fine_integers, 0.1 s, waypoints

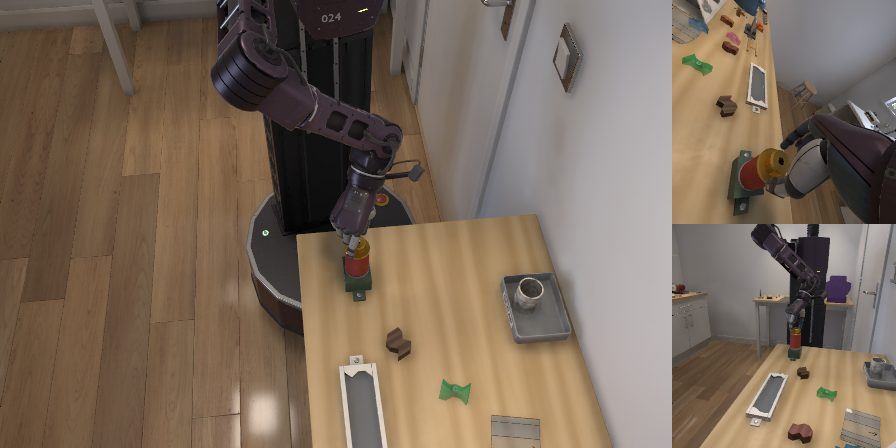R 473 -103 124, 0 0 -100, 69 -72 0, 26, tips 10 13 104, 14 66 106, 5 37 54, -8 35 48, -18 35 44. Base. Camera 1114 -356 1146, -55 18 -81, 33 94 -1
47256,-10314,12436,-29121,-11687,-12,2611,978,1308,10445,1395,6641,10573,511,3718,5439,-834,3491,4806,-1840,3476,4379,0,0,0

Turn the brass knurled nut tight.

46668,-10406,15248,-29079,-11820,-14,5949,1230,-1090,10248,1308,8943,10342,511,3730,5945,-840,3381,5122,-1790,3382,4774,6,4,-1
